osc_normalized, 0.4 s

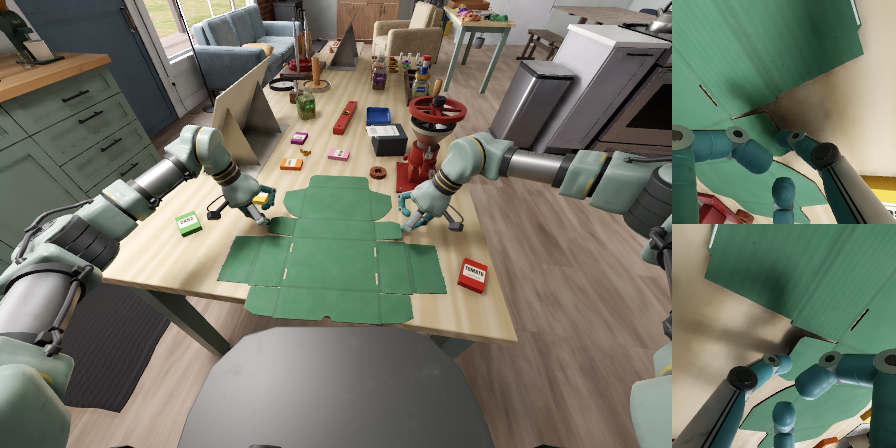R 549 -185 807, 2 38 -92, 6 92 38, 9, tips 0 0 147, 17 10 108, -16 10 108. L 573 190 808, -2 -38 -93, 6 92 -38, 10, tips 0 0 147, 17 -9 109, -16 -10 108. Base. Head 0 47. Camera 105 0 1297, 68 0 -73, 0 -100 0

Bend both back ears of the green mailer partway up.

[0.196, 0.022, 0.062, 0.010, -0.008, 0.064, 0.75, 0.000, 0.000, 0.000, 0.000, 0.000, 0.000, 0.000, 0.000, 0.000, 0.097, -0.019, 0.065, 0.003, 0.001, 0.066, 0.75, 0.000, 0.000, 0.000, 0.000, 0.000, 0.000, 0.000, 0.000, 0.000, 0.000, 0.000, 0.000, 0.000, 0.000]
